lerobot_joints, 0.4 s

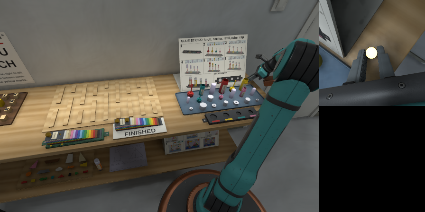R joints 49 16 100 33 67 75, 619 -469 798, 37 34 -86, 67 -75 0, 20. Camera -89 344 1448, 67 -21 -71, -27 -96 2
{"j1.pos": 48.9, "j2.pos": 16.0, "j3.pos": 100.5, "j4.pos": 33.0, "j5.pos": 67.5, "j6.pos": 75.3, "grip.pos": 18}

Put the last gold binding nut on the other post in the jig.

{"j1.pos": 50.0, "j2.pos": 13.1, "j3.pos": 97.8, "j4.pos": 31.5, "j5.pos": 73.6, "j6.pos": 76.2, "grip.pos": 13}
